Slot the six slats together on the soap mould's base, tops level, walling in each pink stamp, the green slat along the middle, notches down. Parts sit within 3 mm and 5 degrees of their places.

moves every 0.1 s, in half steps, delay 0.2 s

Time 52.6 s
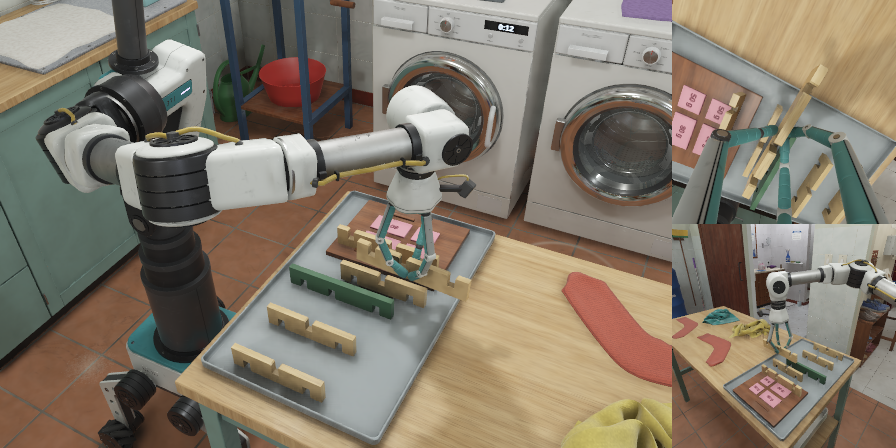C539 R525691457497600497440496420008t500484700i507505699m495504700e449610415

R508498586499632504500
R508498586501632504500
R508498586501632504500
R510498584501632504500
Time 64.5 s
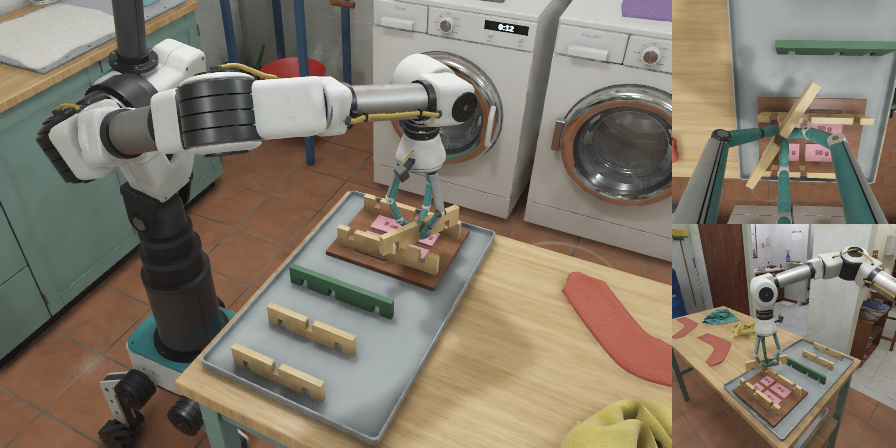C539 R532691485501600498440502580009t500485699i505505699m491505698e461600435

R516508519500464498500
R506504509500482498500
hold
hold
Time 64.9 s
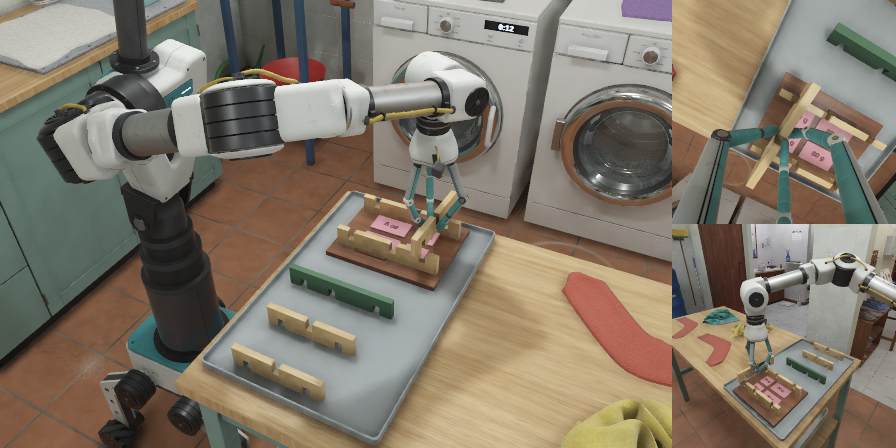C539 R538693491503600498413504550009t500485699i505505699m491505698e466605439

hold
hold
hold
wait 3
R500504502
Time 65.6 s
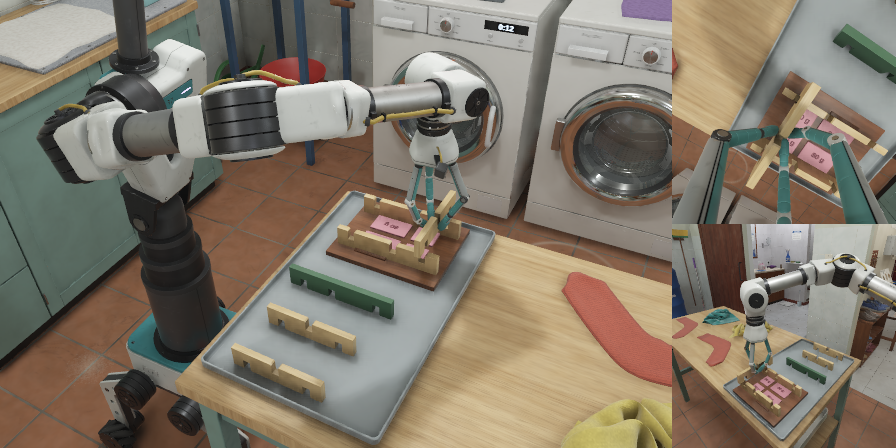C539 R539694491504600498412504547009t500485699i505505699m491505698e466605439

R500510502498498502500
R500518502
R500524502
R500526500
R498526500
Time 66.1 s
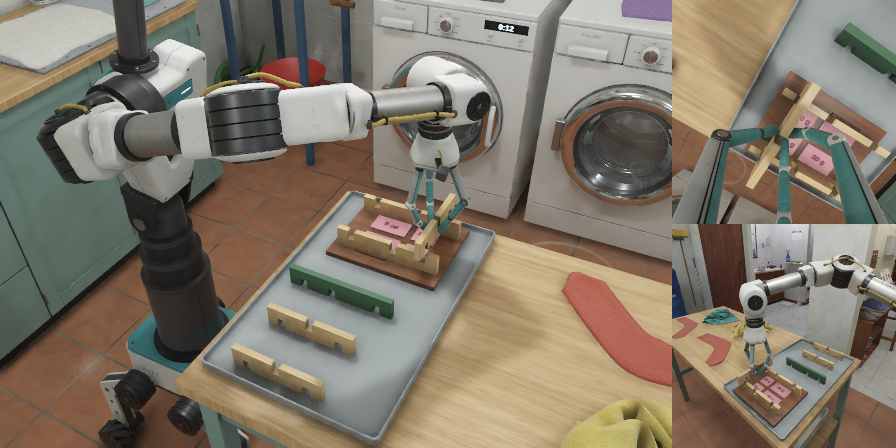C539 R539696491503600498411504546009t500485699i505505699m491505698e467606439

R498522502
R498518502
R498512502
R498506500
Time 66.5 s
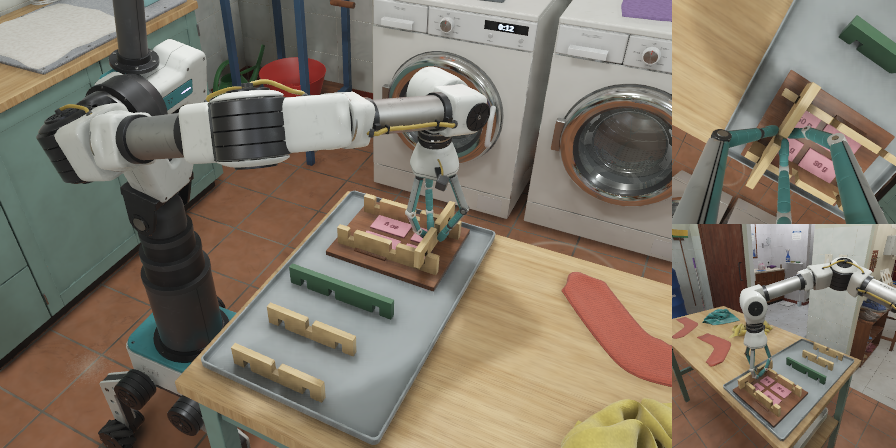C539 R539700491503600498411504546009t500485699i505505699m491505698e468608439

R500502502
R502500502
R501500504
R499500506
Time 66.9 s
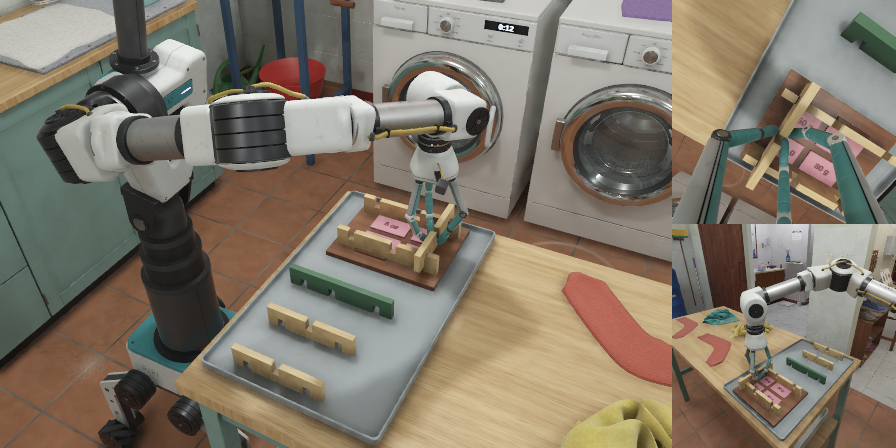C539 R539702491503600498411504546009t500485699i505505699m491505698e468609439

R497500505
R495502505
R497506503
R500510500
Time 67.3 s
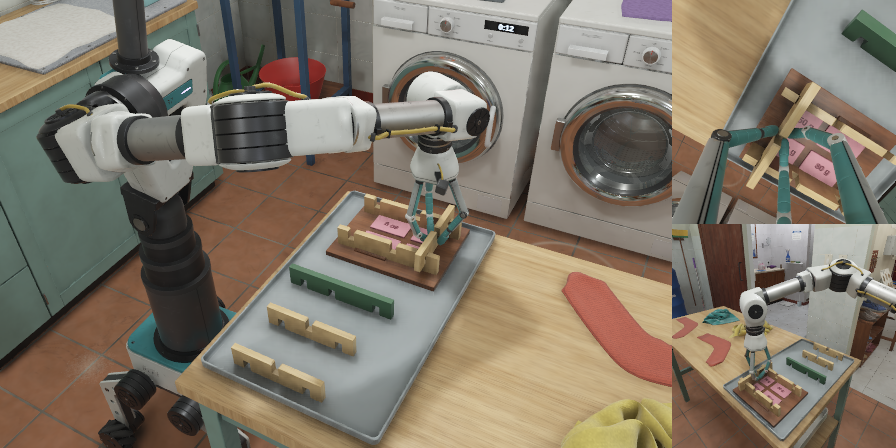C539 R539702491503600498411504546009t500484700i505505699m491505698e468609439

R500512500
R500512502
R498510502
R498510502
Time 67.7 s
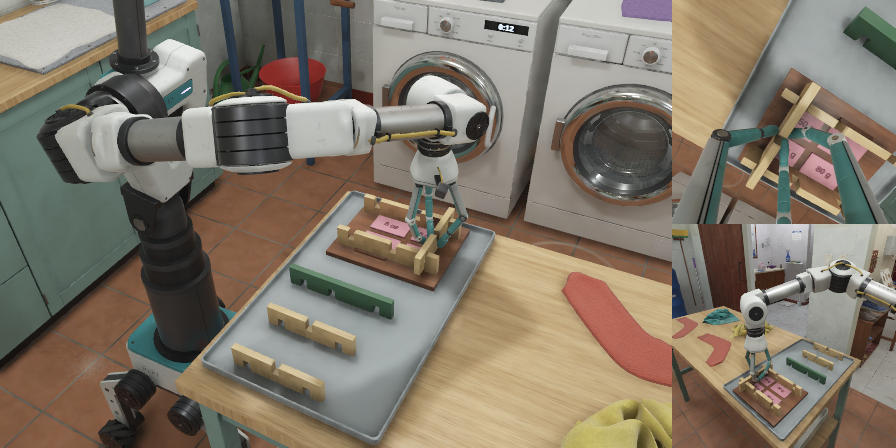C539 R539704491503600498411504546009t500484700i505505699m491505698e468610439

R498506502
hold
hold
hold
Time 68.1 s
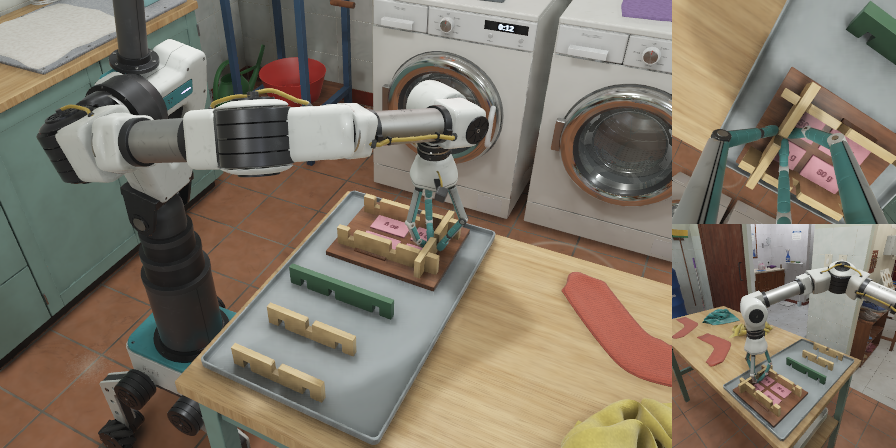C539 R539706491503600498411504546009t500484700i505505699m491505698e469611439

R498500502t500504499i499497499m500498500
Rt500501500i500500501m501500500
Rt500499500i501500500m499500500
Rt500498500i502501500m498501500
Rt500498500i503501500m497501500
R498498502t500498500i503501500m497501500
Rt500495500i510504500m494503501
Rt500497500i512505500m494503501
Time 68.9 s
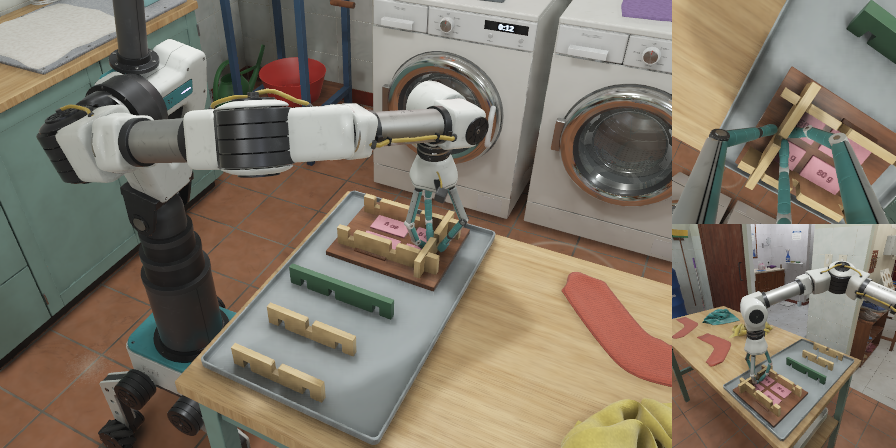C539 R539706491503600498411504546014t500481700i507507700m489506698e469611439

Rt500499500i508503500m495503501
hold
R498490502
R498476502
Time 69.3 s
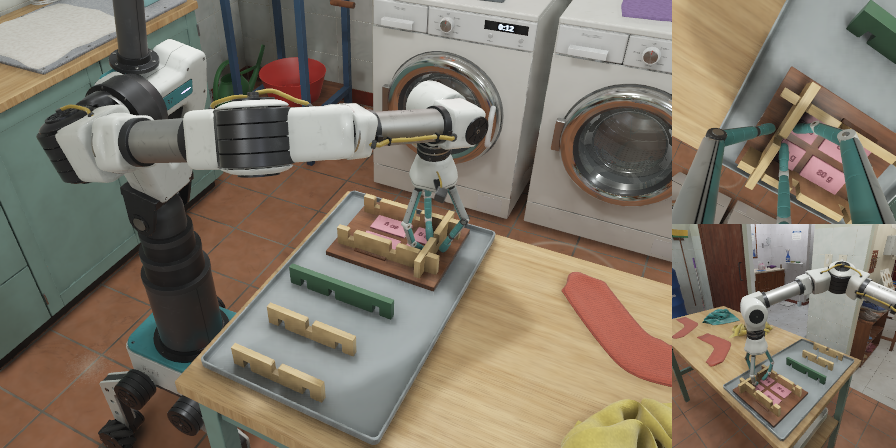C539 R539706491503600498411504546029t500478700i518511700m483510699e469611439

R498458502
R498440502
R491434494500494500500
R477440480500486500500
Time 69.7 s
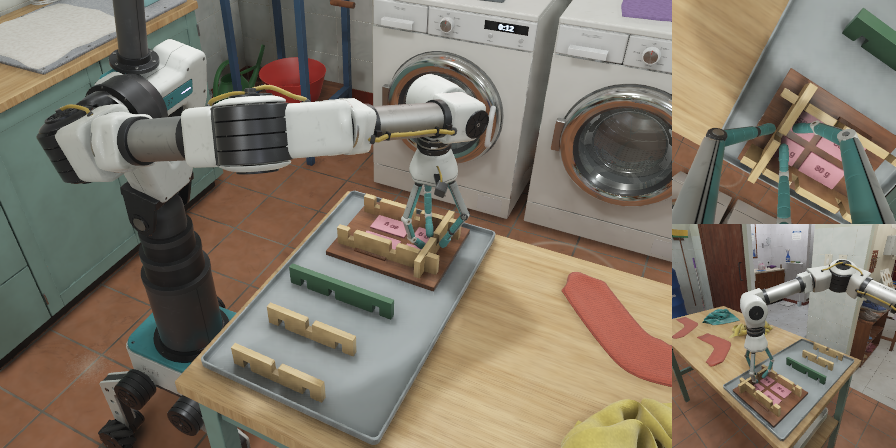C539 R539702491503600497411504546029t500479700i518511700m482510699e468610439

R456458454500472500500
R429474427500456502500e435484418
R407488401500442502500e412494392
R390494384501432504500e393504380
